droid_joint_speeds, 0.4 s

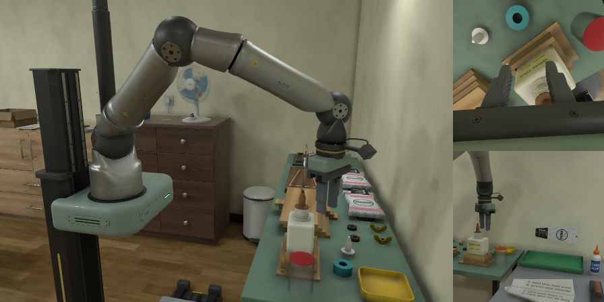R joints 33 46 44 86 -35 62 -129, 624 -49 164, 0 0 -100, -53 -85 0, 40. Torso joints 514. Camera 577 -810 466, -24 94 -23, 97 25 0

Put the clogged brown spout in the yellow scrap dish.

[0.21, -0.41, 0.14, 0.41, 0.20, -0.04, 0.09, 0.64, 0.000]
